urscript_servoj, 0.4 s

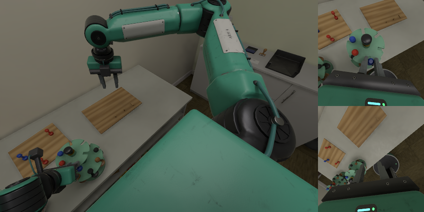R joints 106 50 -100 113 99 -82 96, 545 -208 401, 7 8 -99, -55 -83 -11, 39. L joints 87 41 -116 137 -149 62 -101, 446 80 232, 47 -33 -82, -57 -82 0, 19. Torso joints 785. Base. Camera 109 -55 770, 44 -45 -78, -71 -70 0
servoj([1.8575, 0.8665, -1.7507, 1.9671, 1.7291, -1.4293, 1.6747]) # right
rq_move(165) # right
servoj([1.5164, 0.7125, -2.0216, 2.3836, -2.6011, 1.0841, -1.7589]) # left
rq_move(211) # left
set_torso([0.785])
set_base([0.000, 0.000, 0.0000])

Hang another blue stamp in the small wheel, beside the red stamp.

servoj([1.5746, 0.7803, -2.0601, 2.3228, -2.5310, 0.9020, -1.9398]) # left
rq_move(222) # left
set_base([0.000, 0.000, 0.0001])
